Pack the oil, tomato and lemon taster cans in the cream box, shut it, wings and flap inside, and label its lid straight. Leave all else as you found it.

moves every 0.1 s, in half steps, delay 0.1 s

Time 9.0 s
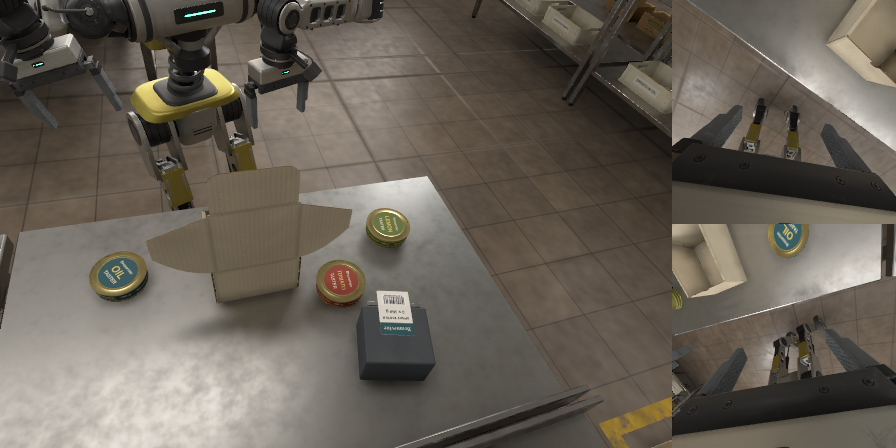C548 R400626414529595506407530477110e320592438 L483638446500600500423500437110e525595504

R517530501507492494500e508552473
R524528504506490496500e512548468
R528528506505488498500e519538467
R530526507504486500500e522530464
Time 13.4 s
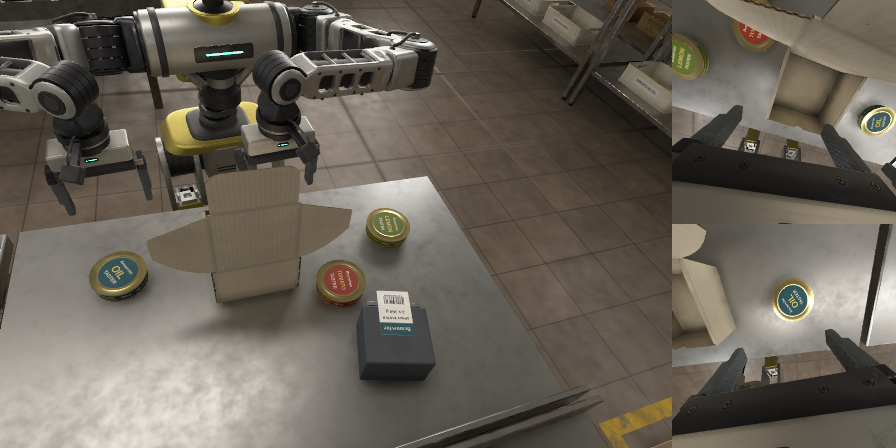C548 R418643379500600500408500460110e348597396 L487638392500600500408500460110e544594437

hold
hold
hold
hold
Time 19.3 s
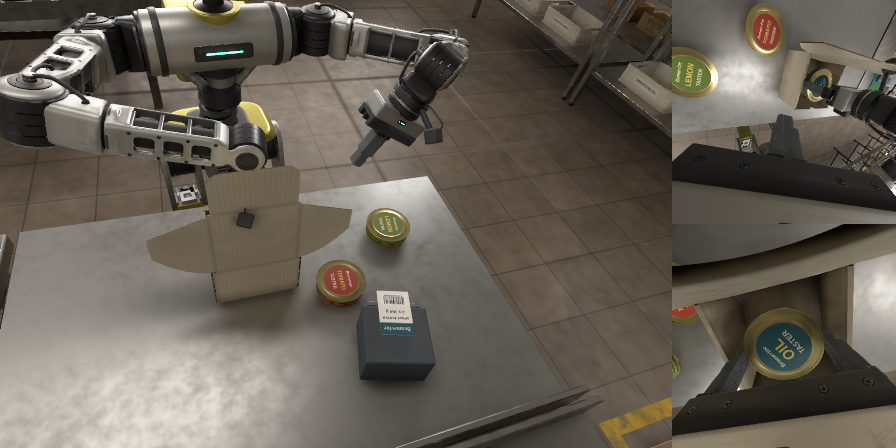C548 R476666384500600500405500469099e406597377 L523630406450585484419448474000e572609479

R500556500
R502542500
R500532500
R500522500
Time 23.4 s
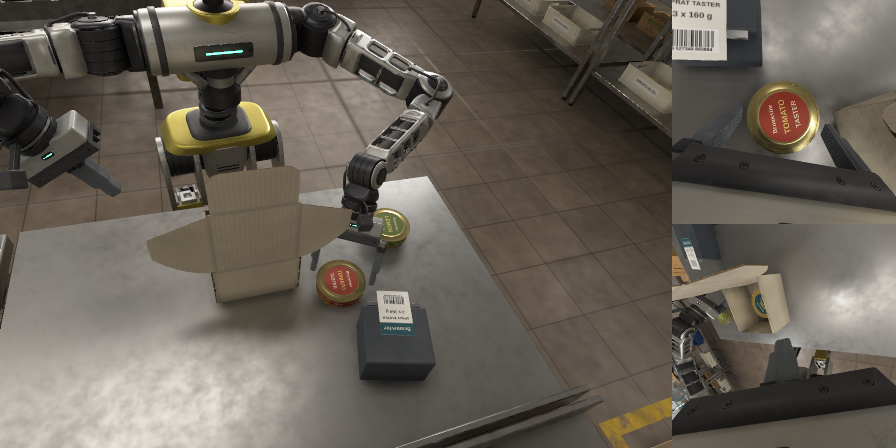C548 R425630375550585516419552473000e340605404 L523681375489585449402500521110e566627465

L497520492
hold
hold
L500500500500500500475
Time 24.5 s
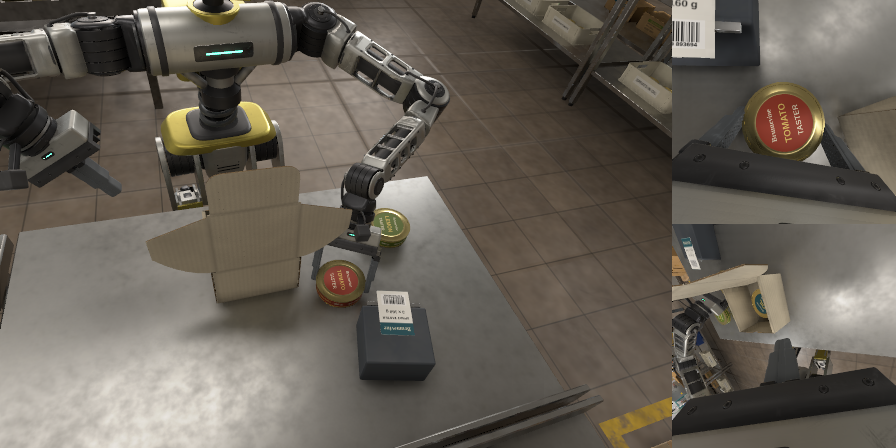C548 R425630375550585516419552473000e340605404 L522684373489585449402500521099e564629463

L482430556500474500500
L472434571500470500500
L465438576500470500500
L461436573500470500500
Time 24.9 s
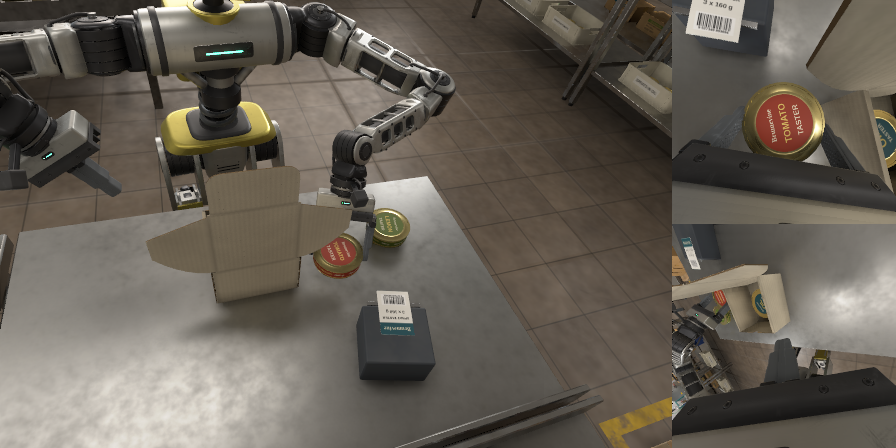C548 R425630375550585516419552473000e340605404 L519671385499585448400500503099e567625467

L462428555500470500500e492470471
L456424528500470500500e478462440
L436438495500472500500
L417460472500478500500
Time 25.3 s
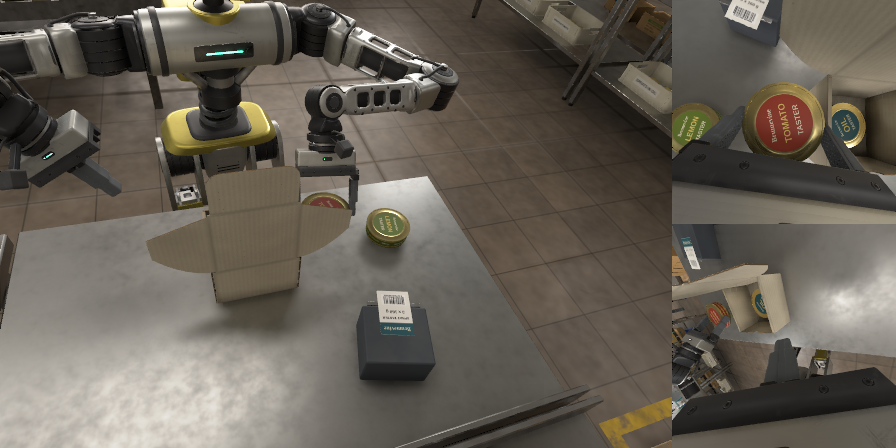C548 R425630375550585516419552473000e340605404 L510656397511585449402500480099e566619461

L407476460500486500500
L405488458
L411496459
L420502462
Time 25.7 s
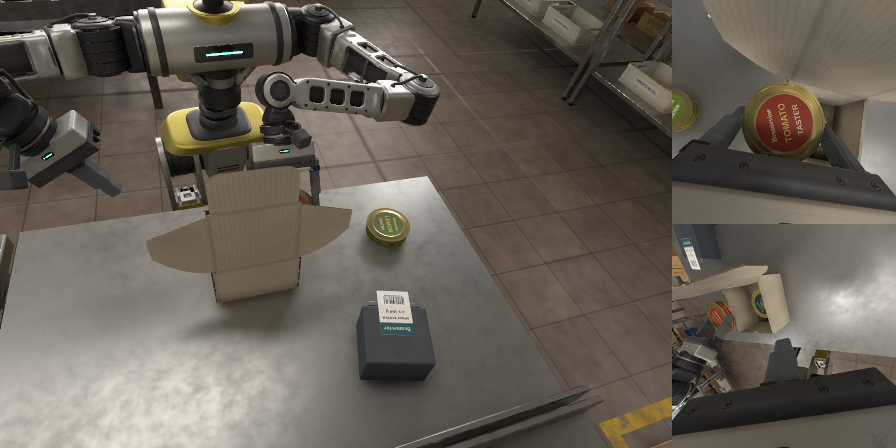C548 R425630375550585516419552473000e340605404 L493650390517586451405501469099e549615439

L439512473
L460518482
L481512491
L494504497
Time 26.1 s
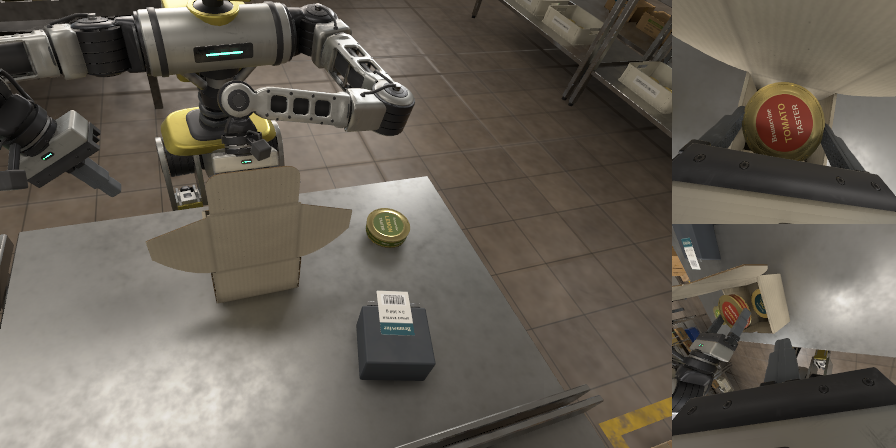C548 R425630375550585516419552473000e340605404 L477653383517585451405501469099e537615430

hold
hold
L500528500
L500556500
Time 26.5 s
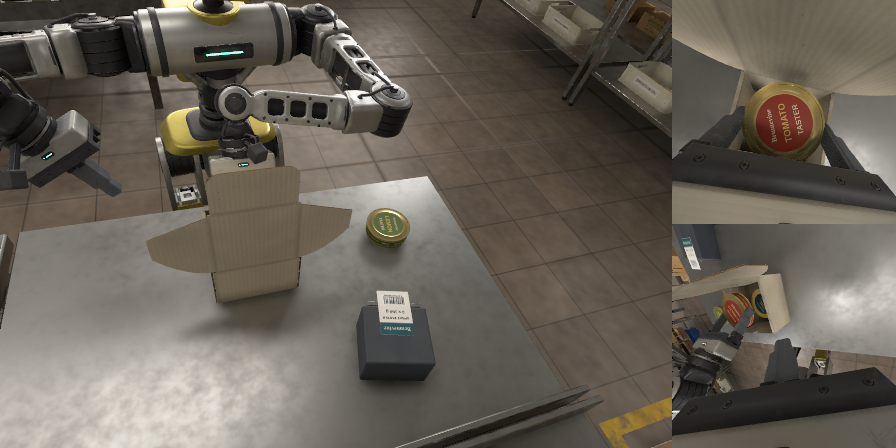C548 R425630375550585516419552473000e340605404 L476654382516585451405500469099e536616430

L502570500e505544509
L502568500
L500560502500502500500
L500546502
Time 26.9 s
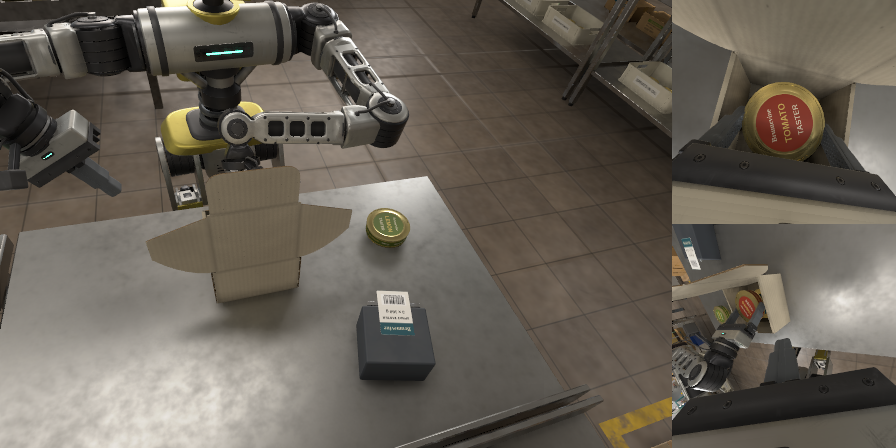C548 R425630375550585516419552473000e340605404 L477668382516585451405500469099e536624431

L500534500
L498524500
L498512502
L500504500500500500510
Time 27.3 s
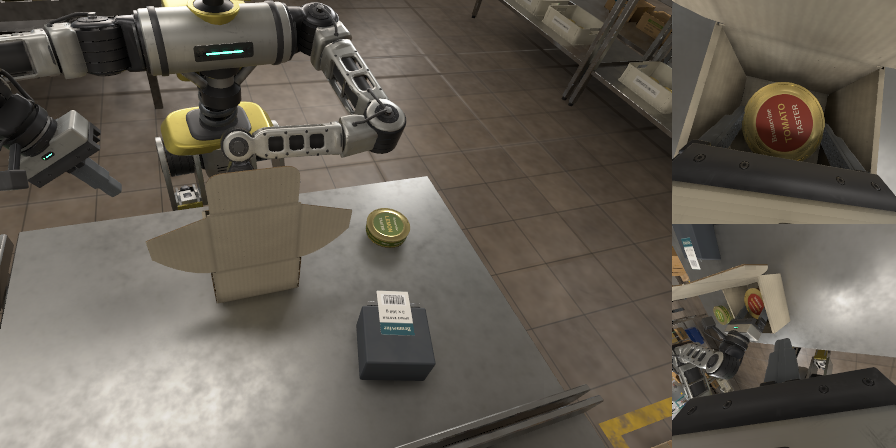C548 R425631375550585516419552473000e340605404 L477676382516585451405500470099e536628432

L500500500500500500508
hold
hold
hold
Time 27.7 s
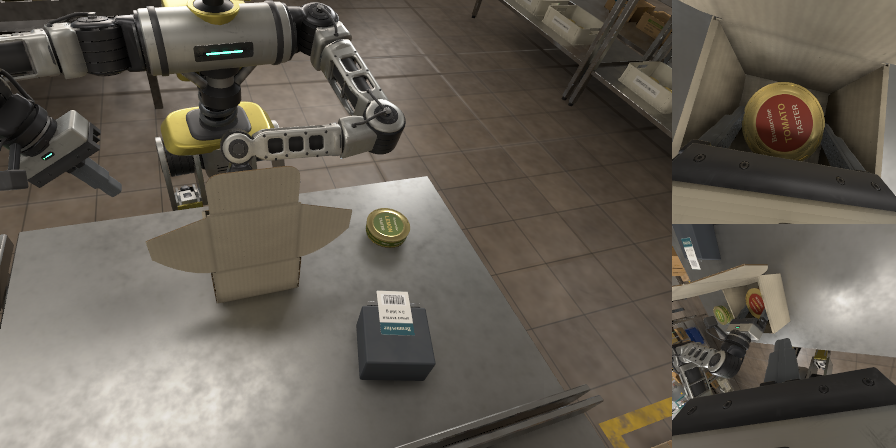C548 R425630375550585516419552473000e340605404 L477677382516585450405500470099e536628432

hold
hold
hold
L500468500
L500434500
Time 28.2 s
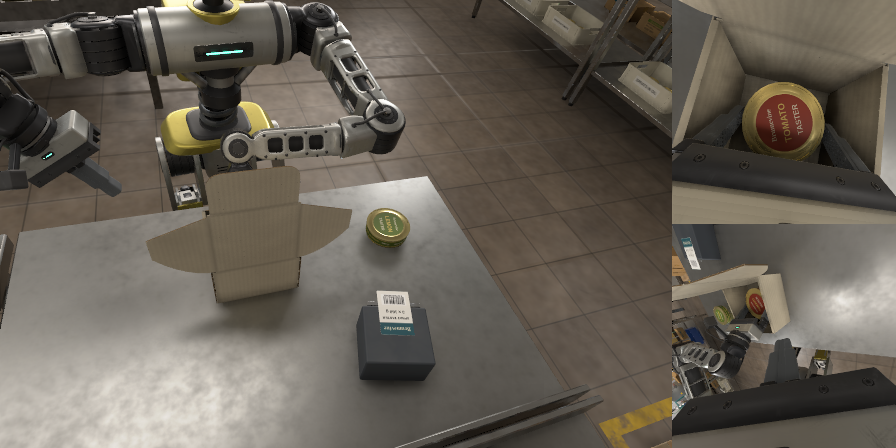C548 R425631375550585516419552473000e340605404 L476676382516586451405500470107e536628432

L500418500
L506416501500500500503
L533426511
L564442519e558478534
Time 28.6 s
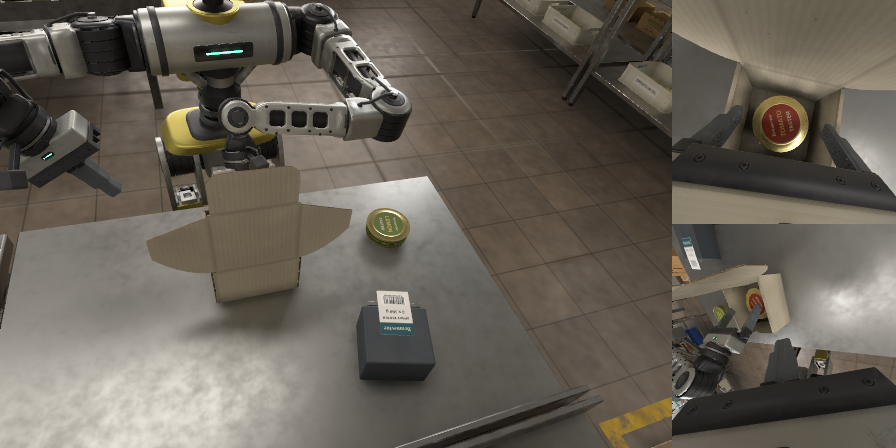C548 R425631375550585516419552473000e340605404 L478658383516585450405500470110e537619431

L589466527e575494555
L601488530
L602500533506500501500
L602508535512500504500
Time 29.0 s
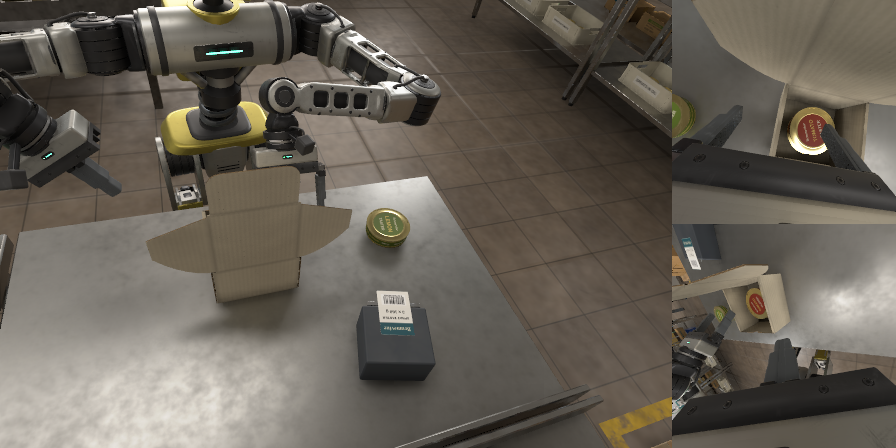C548 R425630375550585516419552473000e340605404 L498652389516586451405500470110e552616442

L600518534518500505500
L598526536521498507500
L595530544523498507500
L591532553523500507500
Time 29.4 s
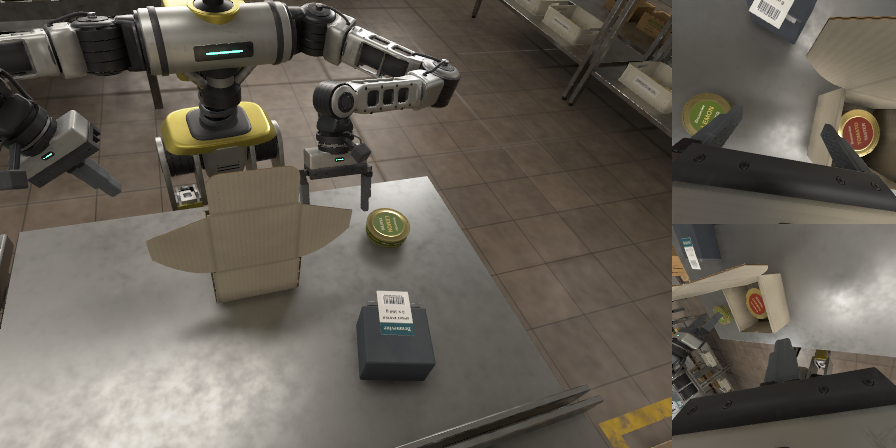C548 R425630375550585516419552473000e340605404 L519656397511592463405500469110e566617462

L589524559523500507500
L588518561523500505500
L583520556521500505500
L572524549518500505500
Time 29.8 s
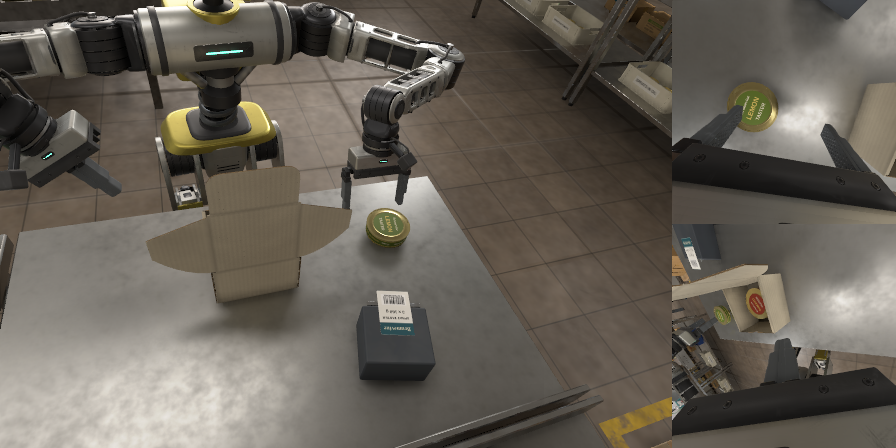C548 R425630375550585516419552473000e340605404 L539661410506598479405500470110e572617481

L552532534510500503500
L532534519504498501500
L515522508
L504508501
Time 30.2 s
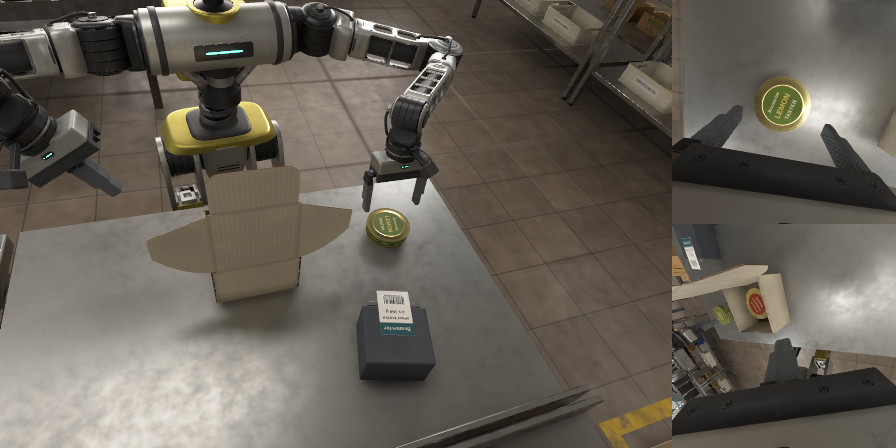C548 R425630375550585516419552473000e340605404 L549668416504599486405500469110e574617491

hold
hold
L501522496
L501546494
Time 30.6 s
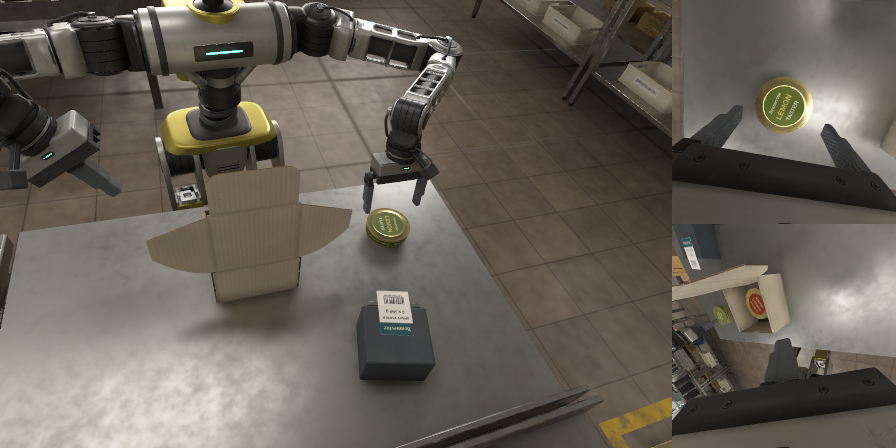C548 R425630375550585516419552473000e340605404 L549669416505599486405500469110e574617491

L503552494
L503548494
L501542494
L501536496
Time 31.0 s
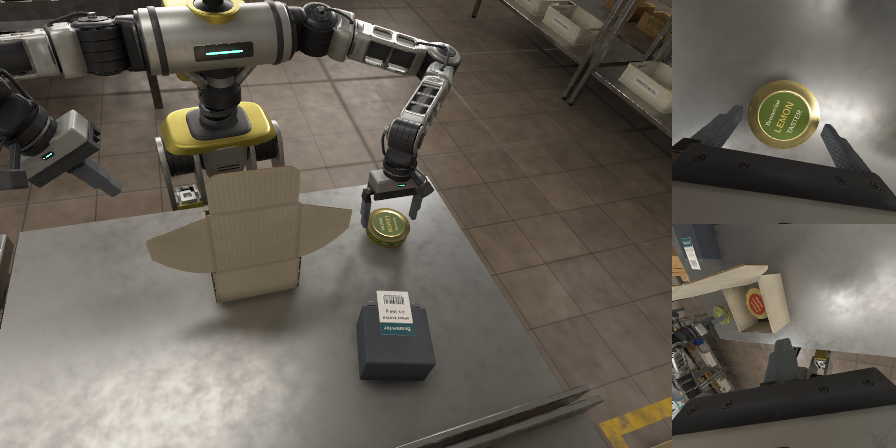C548 R425630375550585516419552473000e340605404 L550680415504599486405500469110e573621490

L500520498
L500506498
L500500500
L500500502500500500475
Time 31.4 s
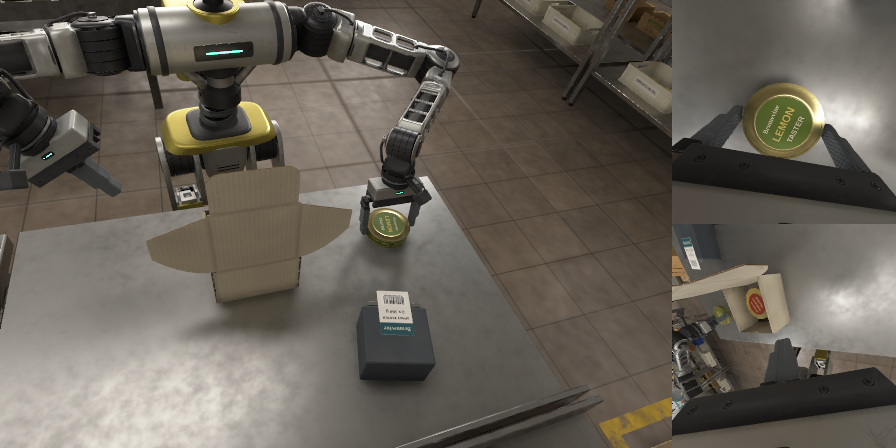C548 R425630375550585516419552473000e340605404 L550684414505599486405500469110e573622489

hold
hold
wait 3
L486470496
L471440492
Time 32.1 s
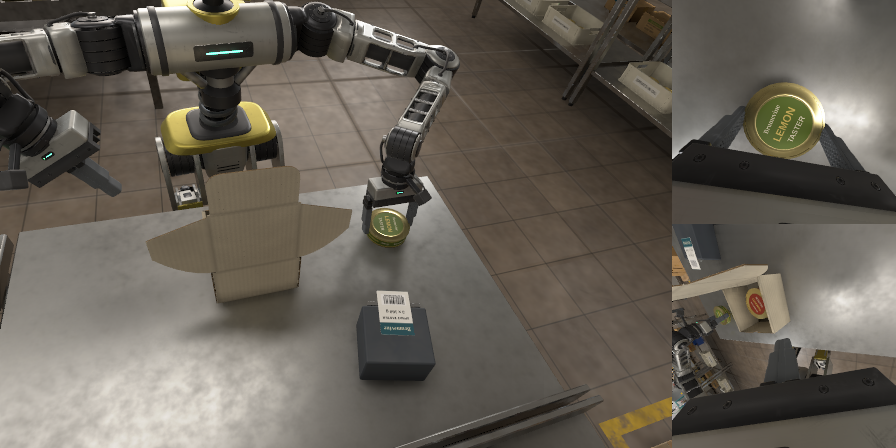C548 R425630375550585516419552473000e340605404 L550684415505599486405500469099e573622490

L444436480
L421446473
L411450471500506500500e486490425
L409448473500512500500e483482423
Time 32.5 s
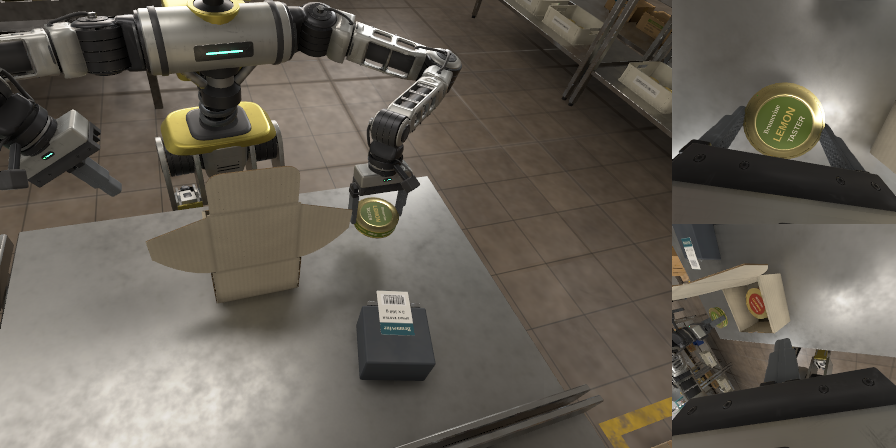C548 R425630375550585516419552473000e340605404 L538672411505599486405500469099e572621481

L414442480500518500500
L418436482500524500500
L417440476500526502500
L412452467500526502500
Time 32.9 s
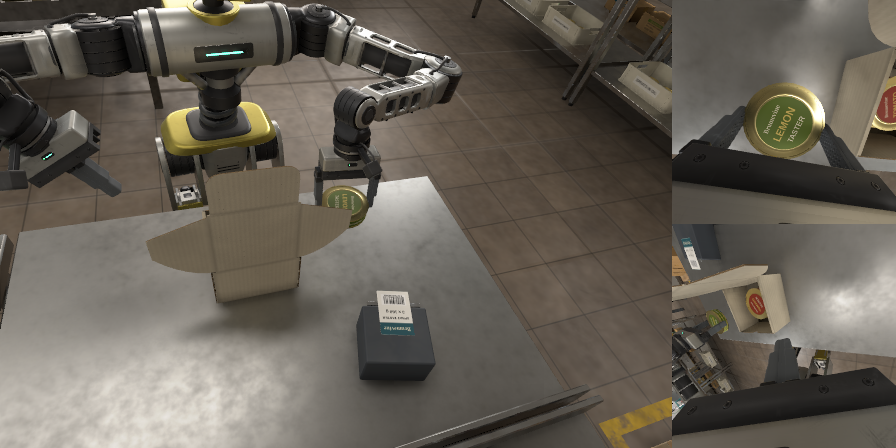C548 R425630375550585516419552473000e340605404 L519659406503599485402500482099e567616465

L409468459500526500500
L407478455500528500500
L408484449500528500500
L408490449498526500500
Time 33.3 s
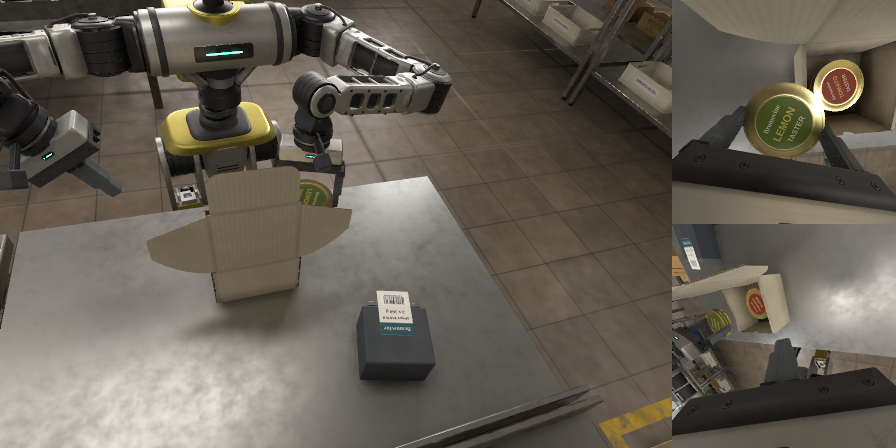C548 R425630375550585516419552473000e340605404 L499651397500599486400500503099e556613447

L414496451498522502500
L426502455498518502500
L444512466
L463518479
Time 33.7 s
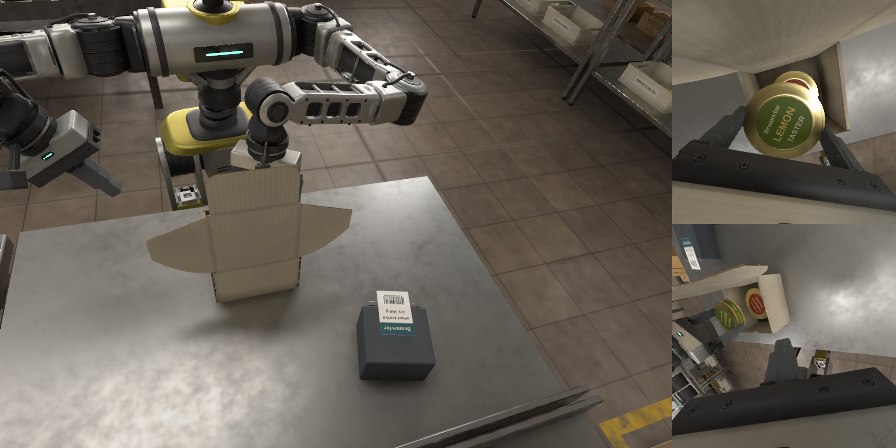C548 R425630375550585516419552473000e340605404 L482650388497599486402500518099e541611433

L481514489500500500500
hold
hold
hold
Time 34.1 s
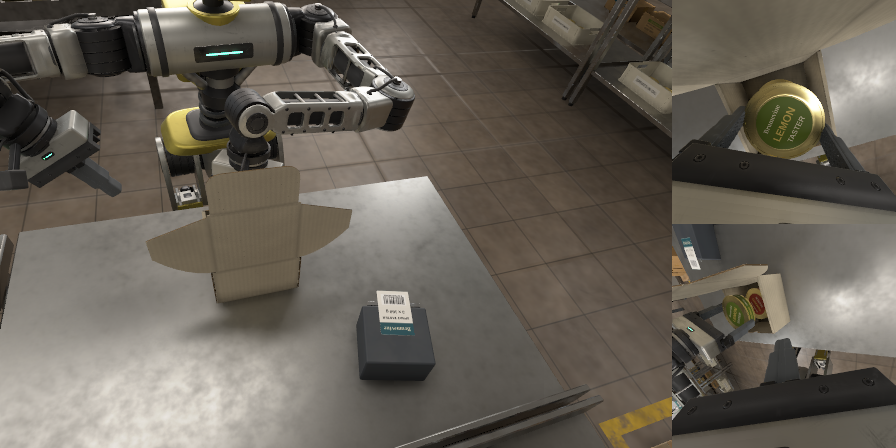C548 R425630375550585516419552473000e340605404 L475653384497599486402500521099e536612430

hold
hold
L502522500
L502544500
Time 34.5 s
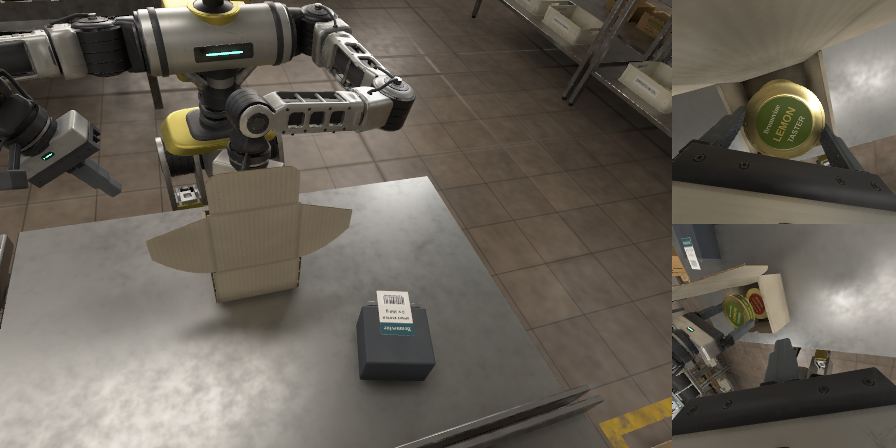C548 R425630375550585516419552473000e340605404 L475653384497599485402500521099e537612430

L500550500
L500546500
L500538500
L500528502
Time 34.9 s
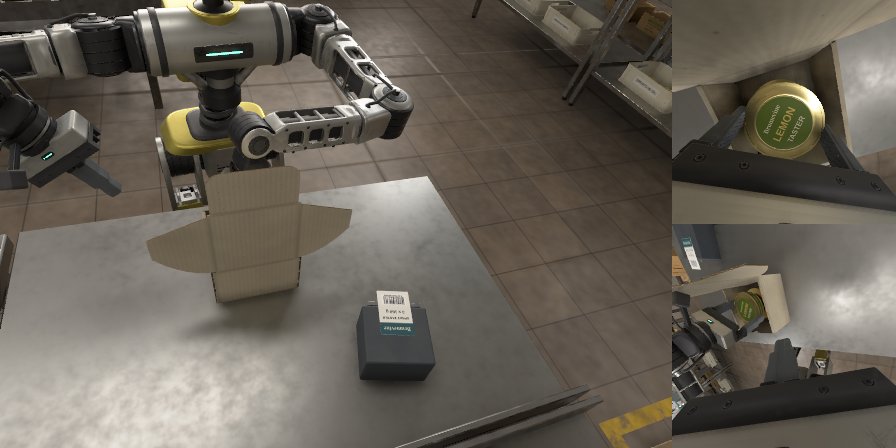C548 R425630375550585516419552473000e340605404 L476664384497599486402500521099e537617431

L500522500
L500518500
L500510500
L500504500500502500510
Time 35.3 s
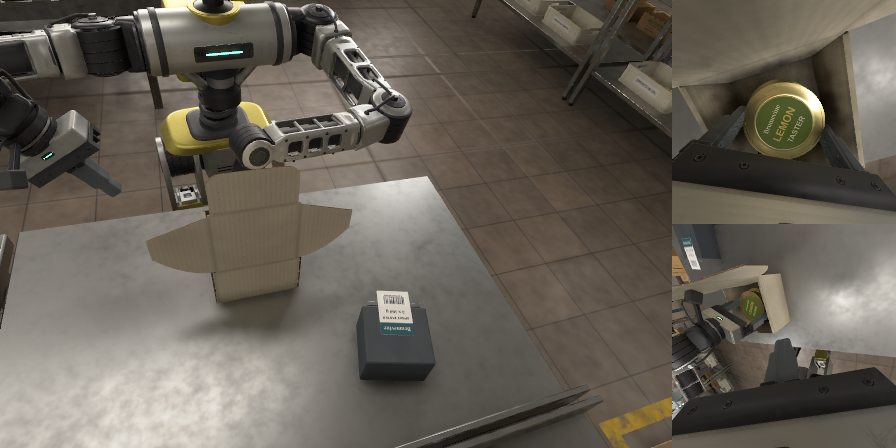C548 R425630375550585516419552473000e340605404 L476669384497599486402500521099e537620431

L500500500500502500508
hold
hold
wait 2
R525500495501512492500e500492502 L500470500
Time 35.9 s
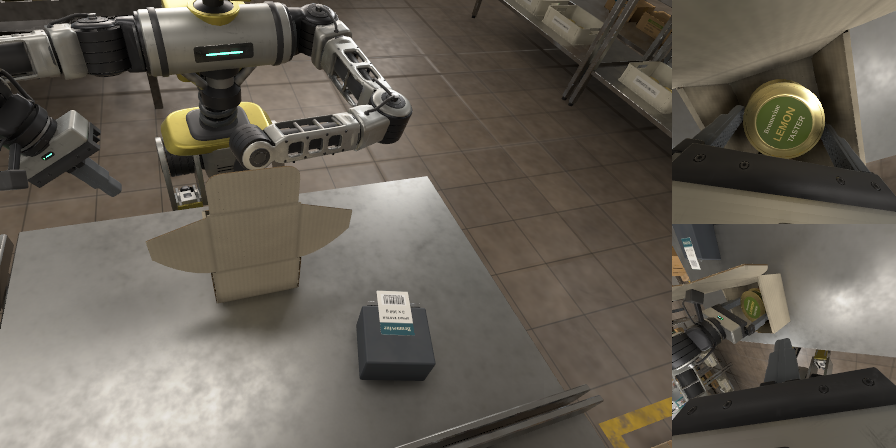C548 R425630375550585516419552473000e340605404 L476669384497599486402500522107e537620431

R551498493502526484500e502492498 L502438500500500500460
R562496493503530482500 L511418506500500500460
R562498491501530482500 L525414512500500500460
R562498491501530480500 L542418518500500500460
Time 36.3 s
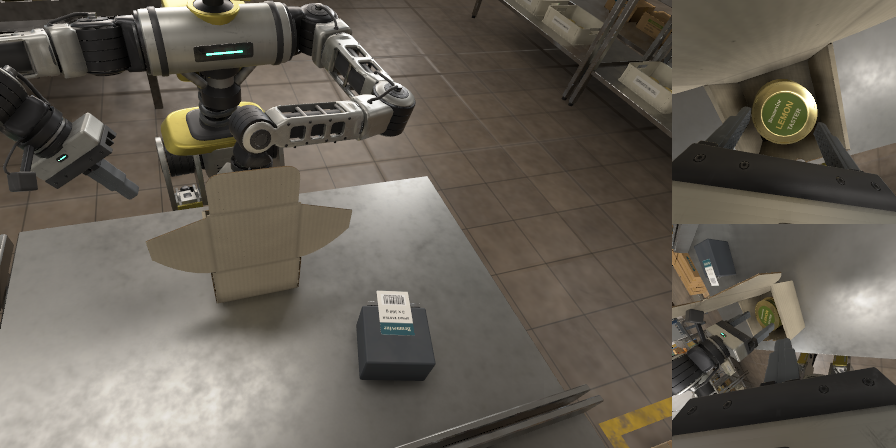C548 R434630374559580509421560486000e340604403 L477658384497599486402500522074e538614431

R560498490501530480500 L557422524500500500460
R560498490501530480500 L567428528500500500464
R560498490501530480500 L571432526502498502500e552456548
R559498486503530482500 L570430516503494507500e544454547
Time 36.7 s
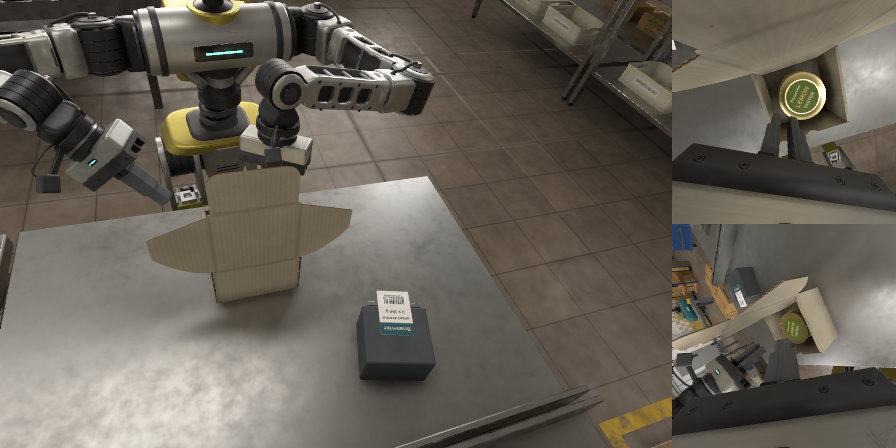C548 R446630372569572497428569502000e343604400 L486642388497599485402500522011e547606437

R555496482503530482500 L566428503502490512500
R548496475501528482500 L559428482505484521500
R538498473500524484500 L550430461507480525500
R521498483501514490500 L537436439506480527500
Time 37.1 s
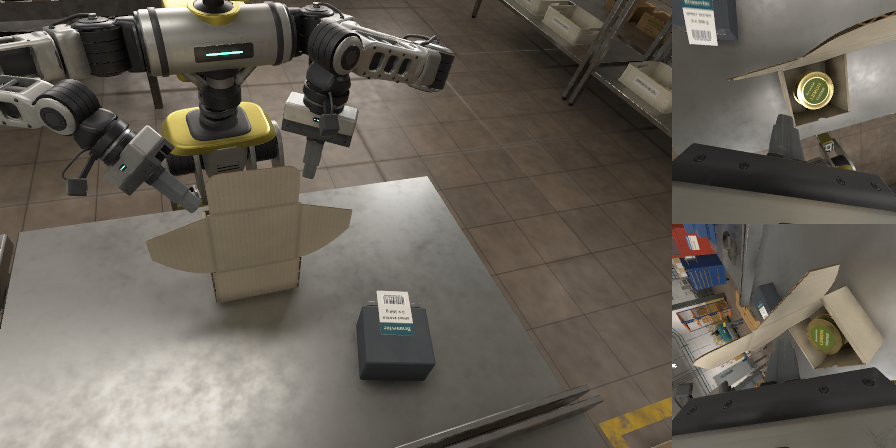C548 R460629368576561479442579519000e348603395 L503625390488598487402490514000e554599446

L525444427506480527500
L512450419504478527500
L500454415504478527500
L475466418504478527500
